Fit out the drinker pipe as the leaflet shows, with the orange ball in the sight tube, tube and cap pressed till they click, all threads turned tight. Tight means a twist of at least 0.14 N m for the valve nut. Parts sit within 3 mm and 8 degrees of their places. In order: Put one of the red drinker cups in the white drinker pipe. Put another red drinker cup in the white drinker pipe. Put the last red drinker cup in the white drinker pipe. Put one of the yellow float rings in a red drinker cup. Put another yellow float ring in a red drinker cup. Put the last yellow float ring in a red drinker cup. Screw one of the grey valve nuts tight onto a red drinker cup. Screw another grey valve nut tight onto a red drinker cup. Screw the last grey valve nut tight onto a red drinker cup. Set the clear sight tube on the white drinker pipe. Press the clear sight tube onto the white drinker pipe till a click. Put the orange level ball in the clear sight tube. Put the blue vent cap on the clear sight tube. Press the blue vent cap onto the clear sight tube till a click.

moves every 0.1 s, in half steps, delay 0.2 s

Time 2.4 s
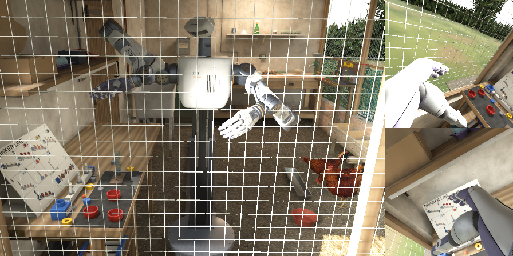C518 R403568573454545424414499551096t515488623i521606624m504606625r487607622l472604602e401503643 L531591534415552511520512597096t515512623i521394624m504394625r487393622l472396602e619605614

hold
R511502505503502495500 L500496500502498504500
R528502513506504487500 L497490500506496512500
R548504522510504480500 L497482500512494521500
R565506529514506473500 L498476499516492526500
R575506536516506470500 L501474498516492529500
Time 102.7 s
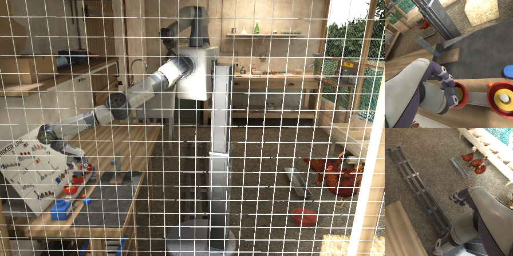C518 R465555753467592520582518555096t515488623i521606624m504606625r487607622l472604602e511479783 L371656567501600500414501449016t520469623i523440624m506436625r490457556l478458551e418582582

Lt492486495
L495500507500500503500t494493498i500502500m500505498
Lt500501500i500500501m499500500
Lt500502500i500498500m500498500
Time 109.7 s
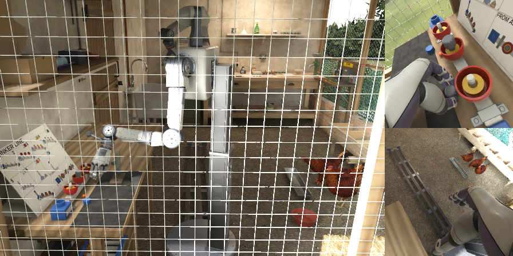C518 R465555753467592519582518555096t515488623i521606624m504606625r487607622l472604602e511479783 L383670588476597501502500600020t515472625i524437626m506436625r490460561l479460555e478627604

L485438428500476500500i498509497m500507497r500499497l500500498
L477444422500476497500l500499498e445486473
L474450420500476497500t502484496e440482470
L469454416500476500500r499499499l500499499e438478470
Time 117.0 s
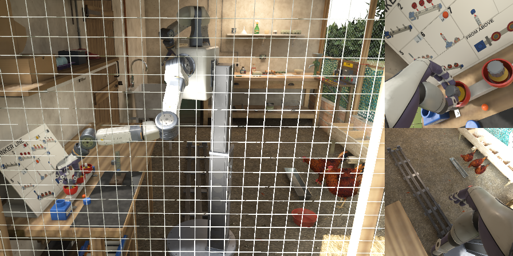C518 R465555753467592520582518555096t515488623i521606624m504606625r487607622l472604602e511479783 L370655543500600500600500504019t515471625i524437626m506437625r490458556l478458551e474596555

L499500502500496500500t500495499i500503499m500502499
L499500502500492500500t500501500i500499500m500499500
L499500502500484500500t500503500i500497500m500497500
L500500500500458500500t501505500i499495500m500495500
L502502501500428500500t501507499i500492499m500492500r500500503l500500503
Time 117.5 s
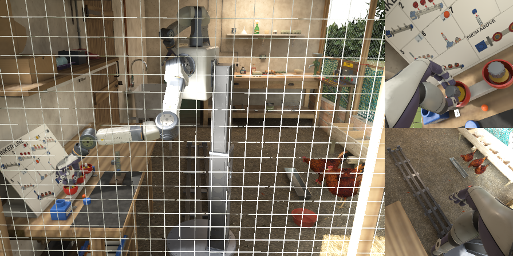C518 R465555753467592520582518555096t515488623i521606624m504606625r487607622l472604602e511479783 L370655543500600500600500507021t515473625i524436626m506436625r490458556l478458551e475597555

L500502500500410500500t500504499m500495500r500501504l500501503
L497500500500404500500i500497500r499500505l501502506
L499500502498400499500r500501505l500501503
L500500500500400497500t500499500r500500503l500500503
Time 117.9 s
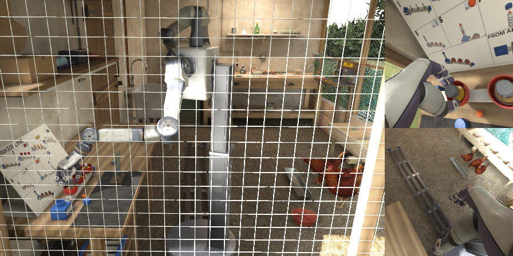C518 R465555753467592520582518555096t515488623i521606624m504606625r487607622l472604602e511479783 L370655543500600501586500550035t515479624i524428625m506428625r490458559l478459553e474605563

L500500500500400497500r500500502l500500502
L500500500498402499500r500500502
L500500500498402499500
L500500500500400497500m501500500l501500501
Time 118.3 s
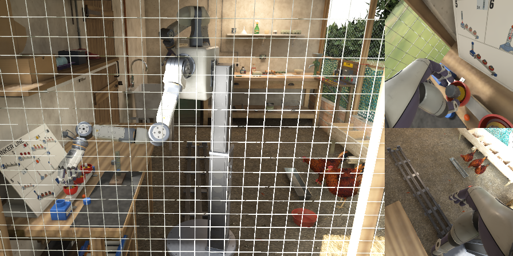C518 R465555753467592520582518555096t515488623i521606624m504606625r487607622l472604602e511479783 L370655543499600501530499595035t515478624i523428626m506428625r490458563l478460558e460614579

L499500502500400497500r500501501e395460541
L499500502500402497500l500501501
L501500498500404497500r500501501l500501501
L501500498501408498500
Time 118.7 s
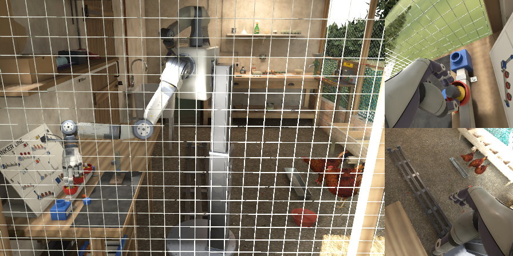C518 R465555753467592520582518555096t515488623i521606624m504606625r487607622l472604602e511479783 L370655543499600500458499591035t515478624i523428626m506428625r490459565l479460559e440610590

L502500501501434498500
L500500503500470500500
hold
hold
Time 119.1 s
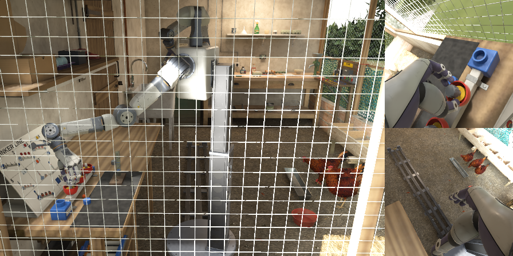C518 R465555753467592520582518555096t515488623i521606624m504606625r487607622l472604602e511479783 L370655543500600500413500549035t515478624i523428626m507428625r490460566l479461560e421595592

Li500502499m500501500
Lt500496500i500506499m500504500
Li500505500m500504500
Lm500504500
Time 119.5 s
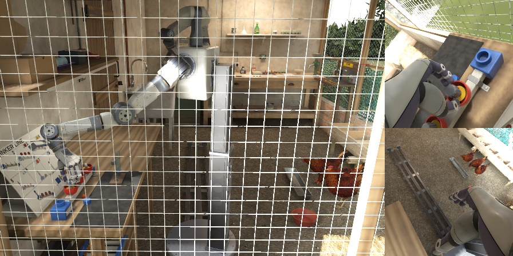C518 R465555753467592520582518555096t515488623i521606624m504606625r487607622l472604602e511479783 L370655543500600500411500546035t515478624i523428626m507428625r490460566l479461560e420593592

Lt500497500i500504500m500504500
Li500505500m500504500
Lt500497500i500505500m500504500
Lt499501500i500501500m499500500
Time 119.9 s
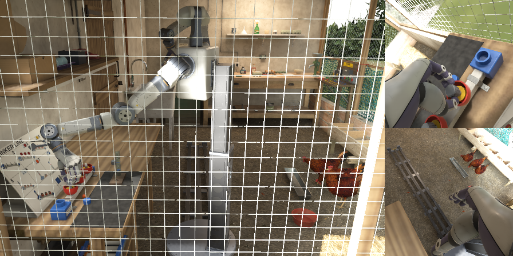C518 R465555753467592519582518555096t515488623i521606624m504606625r487607622l472604602e511479783 L370655543500600500411500546025t515474624i523434625m507434625r490460566l479461560e420593592

Lt500494499i500503499m499502499r500500499l500500499
Lt501488497i499506498m500505498r500500497l501500497
Lt501484495i499508497m500508497
L500500500500512500500t501485496i499508497r500500497l501499497
L500500500500532500500t501485496i498510497m500508497r500500497l501499497
L500498500500560500500t501490498i499507499m500505499r500500497
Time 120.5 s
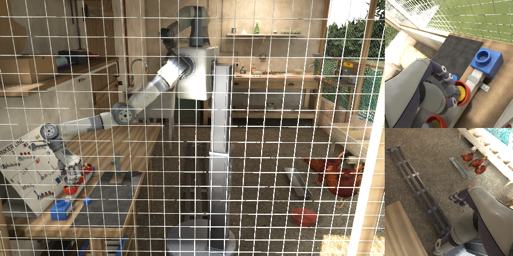C518 R465555753467592520582518555096t515488623i521606624m504606625r487607622l472604602e511479783 L370655543500600500411500546020t515471624i524436625m506436625r490460564l479461557e420594592

L500500500500588500500r500500497l500500498
L500500500500604500500i499507498m500505498r500500497l500500498
L500500500500610500500m500506498l500500498e613556458
L500500500500608500500t500487496i498508497m500506497r500499498l500499498
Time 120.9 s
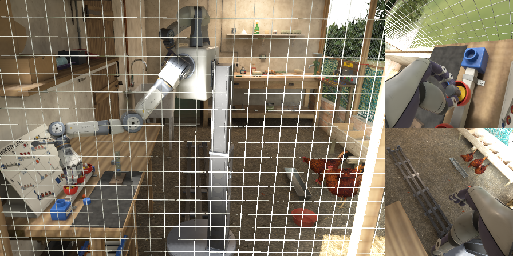C518 R465555753467592519582518555096t515488623i521606624m504606625r487607622l472604602e511479783 L370655543500600500438500578020t516471624i524436626m506436625r491460560l479460554e432606593

L500500500500610500500t500490497i499507498m500505498
L500500500502610501500t500488497m500506498r499499499
L500500500502608501500t500486496i499509498r499499499l500499499e592482426
L499500502502608501500t500485495i498510497m500507497
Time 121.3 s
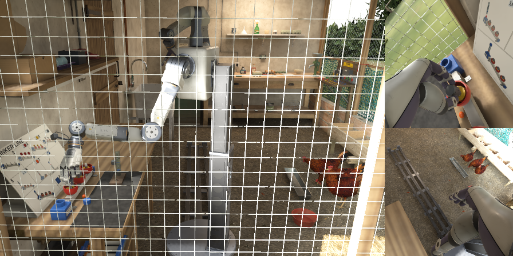C518 R465555753467592519582518555096t515488623i521606624m504606625r487607622l472604602e511479783 L370655543501600500515500599020t516471624i524436625m506436625r491459557l479459552e456614582

L499500502502608501500t500485496m499508497r500499499
L500500500503604502500r500498499
L500500500502594501500
L500498500502580501500
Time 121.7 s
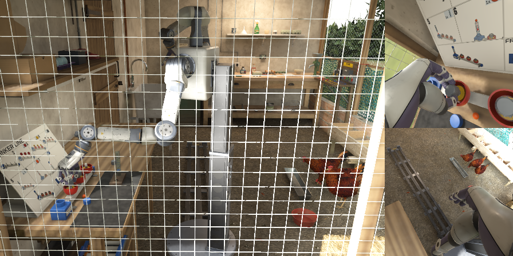C518 R465555753467592519582518555096t515488623i521606624m504606625r487607622l472604602e511479783 L370655543501600500582499557019t515470624i524436626m506436625r490458556l478459551e472608566

L498498499502548501500
hold
Lt502487497i499508498m501507498
Lt502485495m501507497
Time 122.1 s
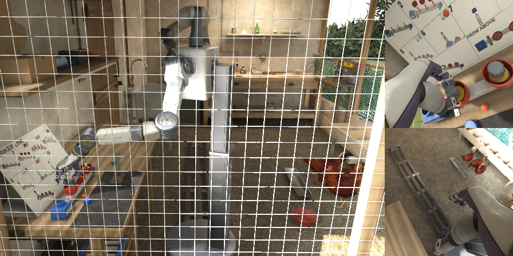C518 R465555753467592520582518555096t515488623i521606624m504606625r487607622l472604602e511479783 L370655543500600499600500505019t514471624i523436625m505436625r490457556l478458551e474596555

Lt502489497i499506498m500505498
L500500500502496501500t500497499i500502499m499502499
L500500500502494501500t500501500i500499500m499499500
L500500500500492500500t500503500i500497500m500497500
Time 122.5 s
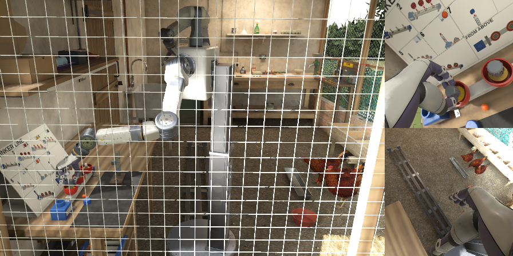C518 R465555753467592520582518555096t515488623i521606624m504606625r487607622l472604602e511479783 L370655543500600500600500504020t515471624i524437625m506436625r490457556l478458551e474596555

L500500500500482500500t500505500i500494500m500494500
L500500500500454500500t501506500i500493500m500493500r500501502l501502503
L500500500501426498500t501504500i500495500m501495500r500502506l500502505
L498500499498410499500m501498500r500501504l500501504
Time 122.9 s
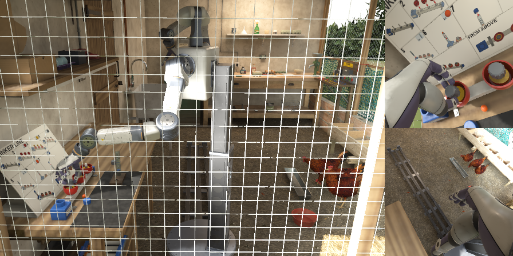C518 R465555753467592520582518555096t515488623i521606624m504606625r487607622l472604602e511479783 L370655544500600500599500511027t514475624i524433625m506433625r490457556l478458551e475598556

L497500500498402499500r500501506l500500502
L497500500498400499500r500501505l500500502
L498500499498400499500r500502503
L498500499498400499500r500500502l500500502
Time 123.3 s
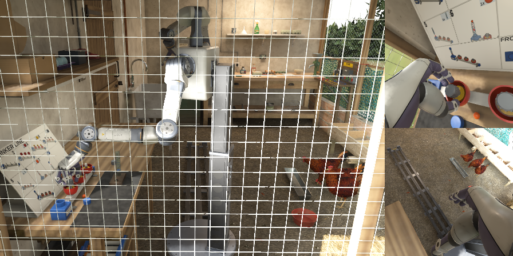C518 R465555753467592520582518555096t515488623i521606624m504606625r487607622l472604602e511479783 L370655543500600501574499567035t515479624i524428625m506428625r490459562l478460555e471609568

L500500500498400499500r500500501
L500500500498400499500l501500502e404490555
L500500500500402497500
L500500500500402497500
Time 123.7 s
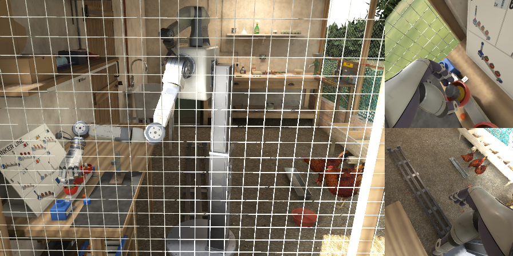C518 R465555753467592520582518555096t515488623i521606624m504606625r487607622l472604602e511479783 L370655543499600501510500600036t515479624i524428625m506428625r490460566l478460558e455615583

L499500502501402498500
L500498500501406498500
L500498500500412497500
L502500501498436499500
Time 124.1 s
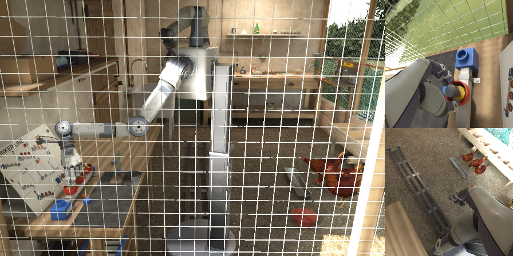C518 R465555753467592520582518555096t515488623i521606624m504606625r487607622l472604602e511479783 L370655543499600500441499581036t515479624i524428625m506428625r490460566l479460559e434607592

L502500501500472500500
hold
L502500501500500500500
L500500500
